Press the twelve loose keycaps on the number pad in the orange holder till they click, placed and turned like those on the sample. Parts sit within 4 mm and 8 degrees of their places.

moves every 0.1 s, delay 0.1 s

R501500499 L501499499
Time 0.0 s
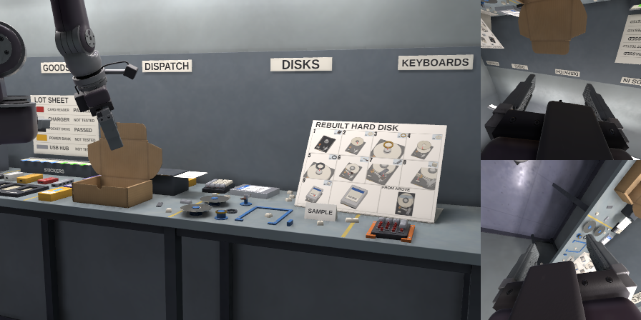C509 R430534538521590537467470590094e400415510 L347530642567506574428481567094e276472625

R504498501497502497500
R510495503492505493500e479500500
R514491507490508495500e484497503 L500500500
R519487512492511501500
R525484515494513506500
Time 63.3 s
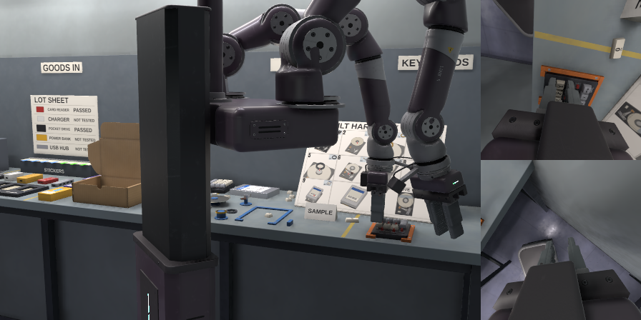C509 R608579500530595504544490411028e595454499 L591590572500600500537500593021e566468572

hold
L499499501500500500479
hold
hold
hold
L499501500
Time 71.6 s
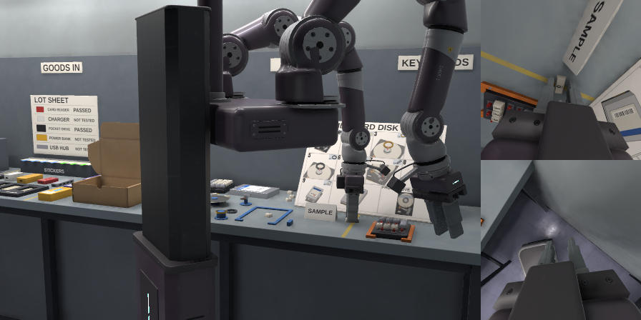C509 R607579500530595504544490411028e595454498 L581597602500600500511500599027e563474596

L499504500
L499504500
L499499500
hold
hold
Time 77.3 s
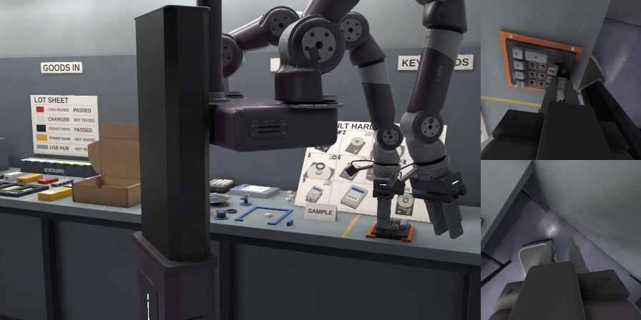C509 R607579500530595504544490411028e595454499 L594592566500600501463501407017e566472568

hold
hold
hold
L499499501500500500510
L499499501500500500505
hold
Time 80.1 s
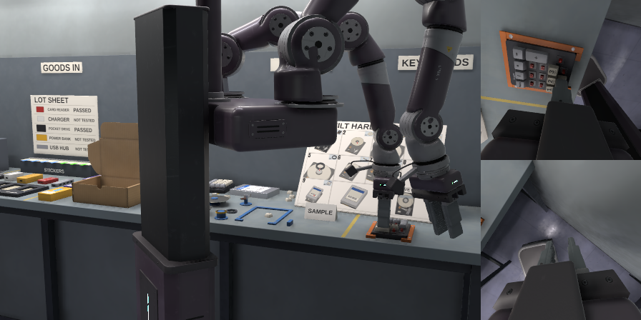C509 R607579500530595504544490411028e595454499 L594592566501600501464501407000e566472568

L498514500
hold
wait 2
L498504501
L497493502500500499500
L491477511500497493500
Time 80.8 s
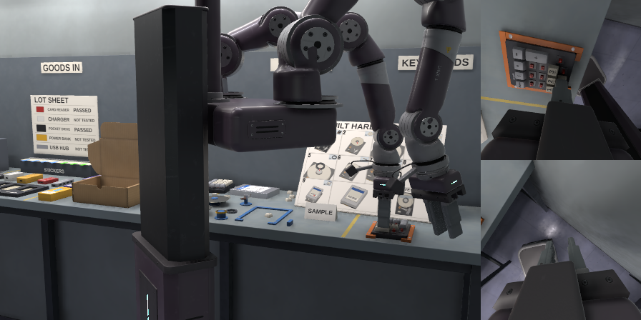C509 R607579500530595504544490411028e595454499 L594592566501600500464500407000e566472568

L484465521499494485528
L474472532499492479500
L467484541501490477500
L463492547501486485500
Re500501500 L460497548500481494500e493499539
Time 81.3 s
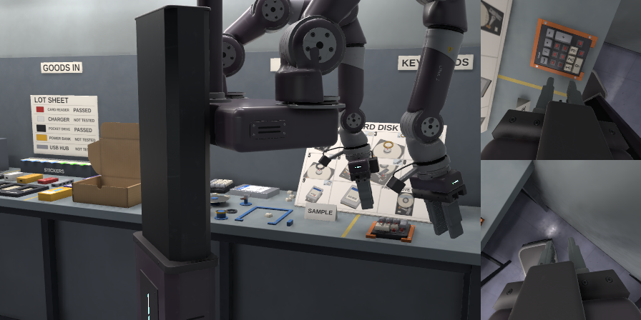C509 R607579500530595504544490411028e595454499 L584581579528596501476508403028e560457578

L456500545500478500500
L451500541499478502500
L447500537499478503500
L444500533498477504500
L441500528497477507500
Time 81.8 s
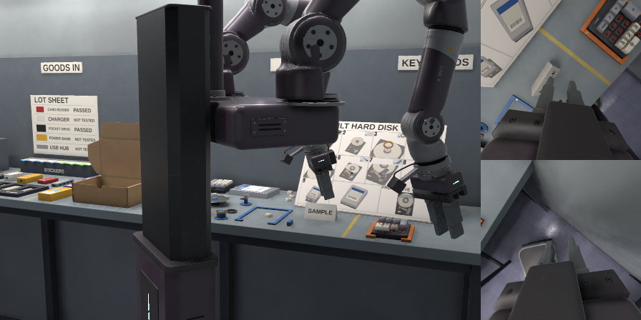C509 R608579500530595504544490411028e595454498 L560580601529595510512507401028e553457599

L439501524495478511500
L440506521491481514500
L444512518489484516500
L459518511491489512500
L477520505495493507500
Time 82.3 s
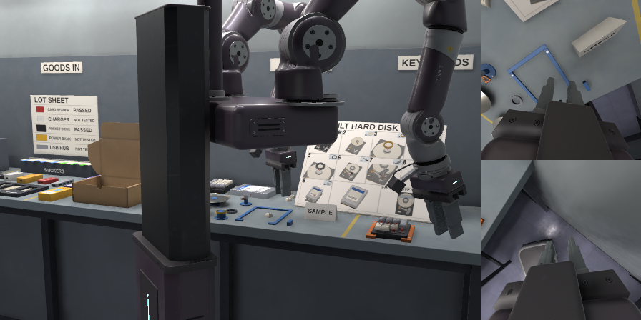C509 R607579500530595504544490411028e595454498 L530583614507600504546501411028e537459623

L491513502
L497504500
L499500499
hold
hold
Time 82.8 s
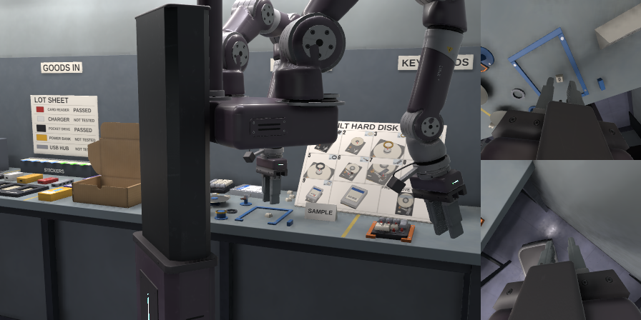C509 R607579500530595504544490411028e595454499 L524589615500600500551500414028e534464628

hold
L497505498500491500500
L495511497500482500500
L494514497500479500500
L495513497500481500500
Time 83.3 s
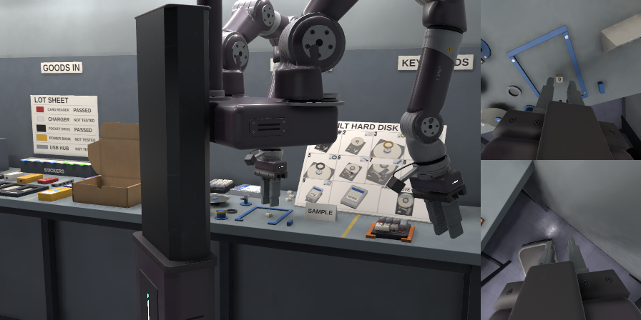C509 R607579500530595504544490411028e595454499 L523591615500600500562500421028e534467629

L497508498500489500500
L498502499500496500500
hold
hold
hold
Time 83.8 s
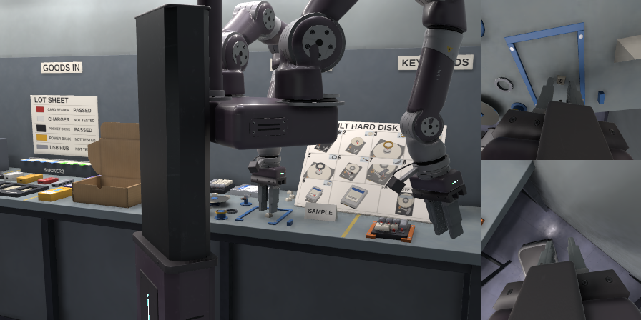C509 R607579500530595504544490411028e595454499 L522595614500600500575500434028e533472630

hold
L500500499
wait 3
L499500499
L499502500500499500500
L499504500500498500500
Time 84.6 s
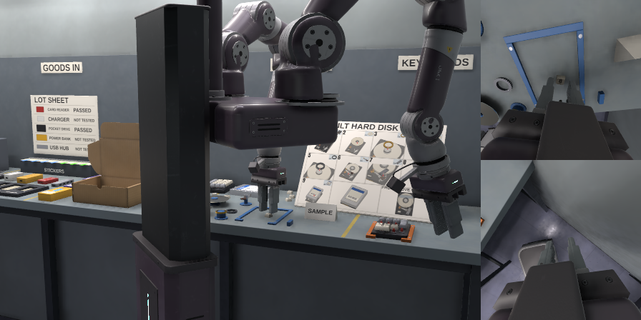C509 R607579500530595504544490411028e595454499 L522595614500600500575500434028e534472630

L499505500
L499505499
L499504499
L500504499
L500504500
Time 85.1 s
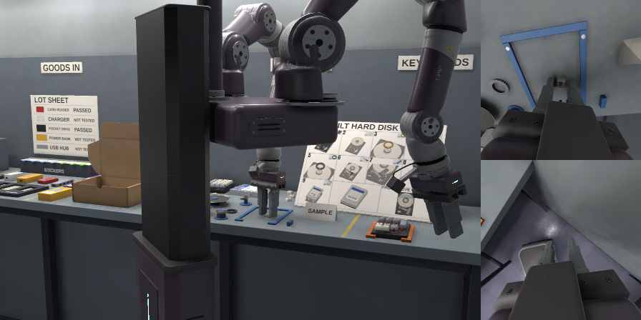C509 R607579500530595504544490411028e595454499 L522598614500600500576500435028e534475630

L499505500
L499504499
L499499499
hold
hold
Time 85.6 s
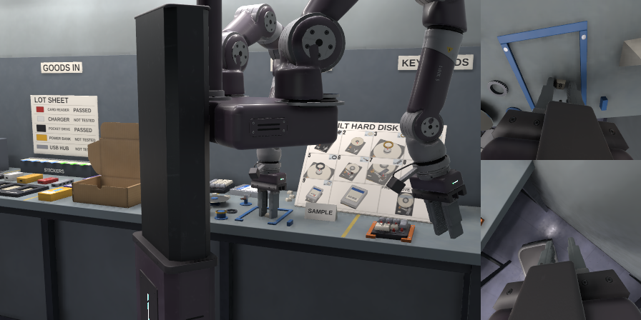C509 R607579500530595504544490411028e595454499 L522599614500600500576500435028e534476630

hold
hold
hold
L499500500500500500485
hold
hold
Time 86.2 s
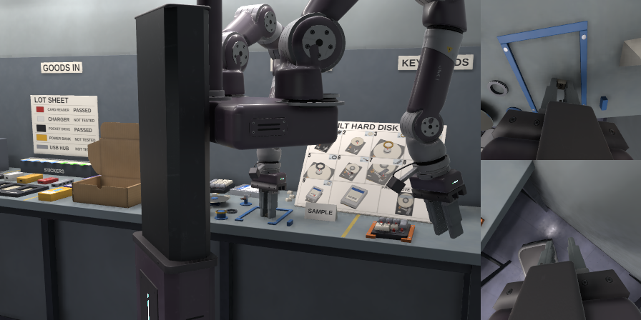C509 R607579500530595504544490411028e595454499 L522599614500600500576500435017e534476630

hold
L499499499500500500495
L499493499
L499486500
L500475500
L504466497501499499500
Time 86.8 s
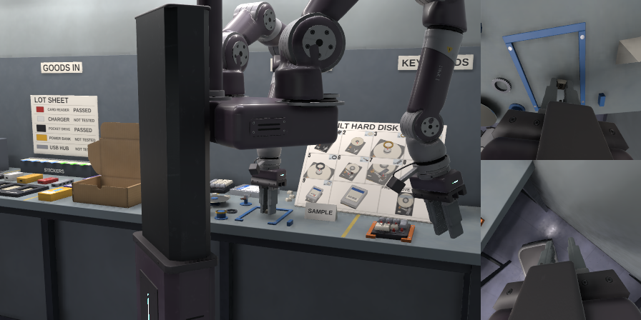C509 R607579500530595504544490411028e595454499 L522595614500600500576500435017e534473630

L521463490504498496500
L540466481506496493500
L555479473505494491500
L562492470502493490500
L565498469499493489500
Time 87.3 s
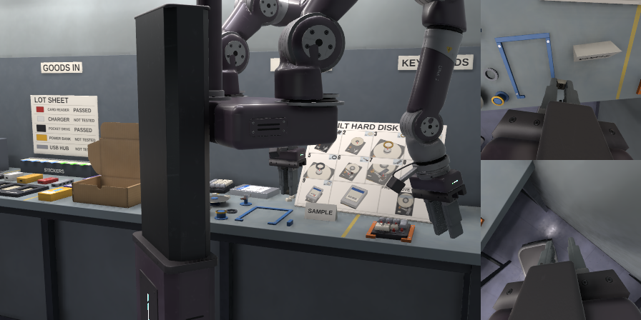C509 R607579500530595504544490411028e595454499 L540580605510599508580497441017e545456612

L563499470497493490500
L563500470496492492500
L564500469495492494500
L564500469495492497500
L562501471495493501500
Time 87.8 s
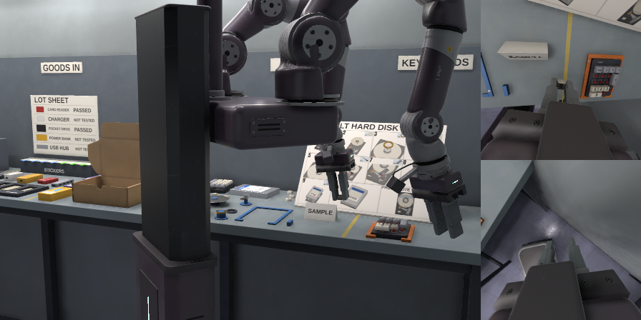C509 R607579500530595504544490411028e595454499 L574580589522598505587483453017e557455588

L558508472495494509500
L552514475497495516500
L535519482499496515500
L518522490499497509500
L506516496
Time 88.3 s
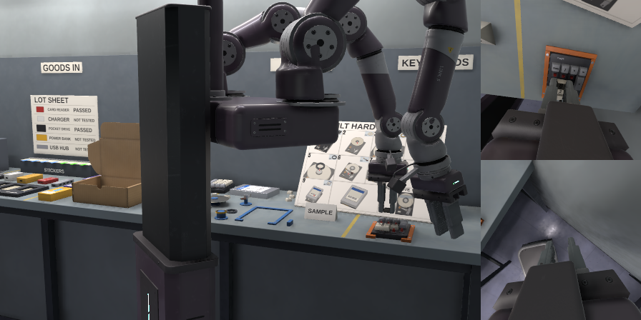C509 R608579500530595504544490411028e595454499 L600587578501600501593499463017e566467576

hold
L499500500
L499499500
hold
L499500501
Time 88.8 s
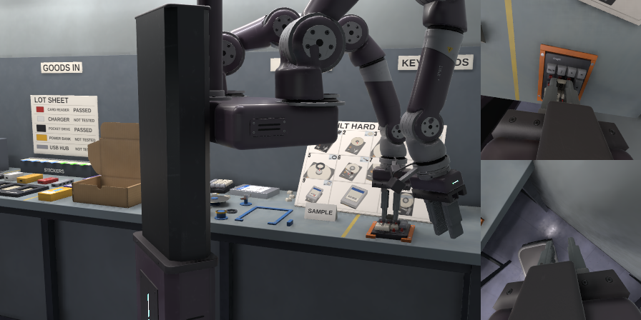C509 R607579500530595504544490411028e595454498 L601590577500600500593500463017e567472576

L498502502
L497503502
L497503502
L498503502
L499503501
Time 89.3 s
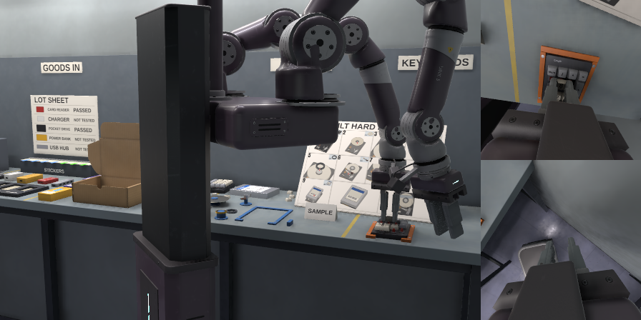C509 R607579500530595504544490411028e595454498 L600591578500600500593500463017e567473576

L499504500
L499504500
L499504501
L499503501
L499499500
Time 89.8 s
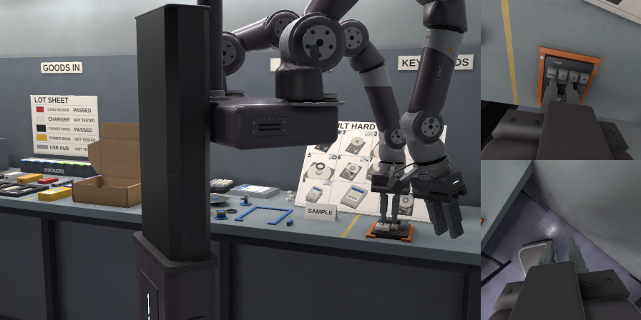C509 R607579500530595504544490411028e595454498 L601593578501600500593500463017e567475576

hold
hold
hold
hold
hold
L499499501500500500510
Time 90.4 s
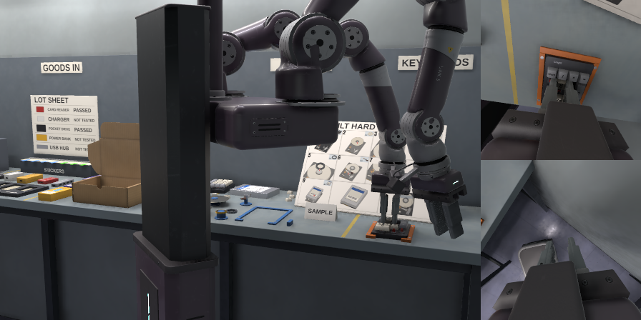C509 R607579500530595504544490411028e595454498 L601593578500600500593500463017e567475576

L499499501500500500504
hold
hold
hold
L499498500
L499495500
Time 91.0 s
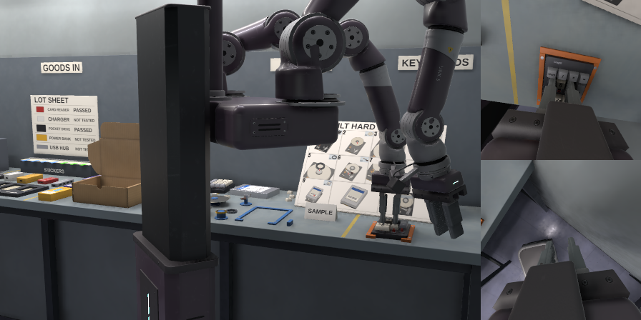C509 R607579500530595504544490411028e595454498 L601593578500600500593500463021e567475576

L499490500
L499489500
L498493500
hold
hold
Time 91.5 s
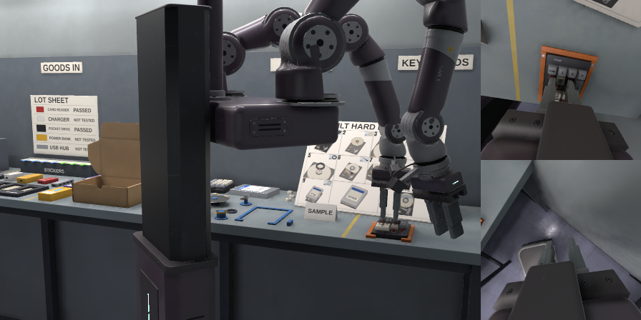C509 R607579500530595504544490411028e595454498 L601589578500600500593500463021e567472576

hold
hold
L499499501
L499499502
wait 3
L498499500500500500479
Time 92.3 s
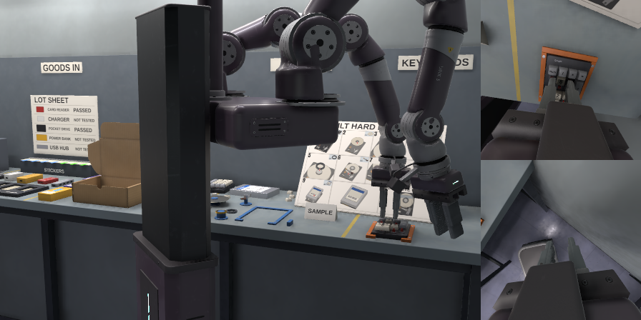C509 R607579500530595504544490411028e595454498 L601589578500600500593500463021e567472577

hold
hold
hold
L499501500
L499503500
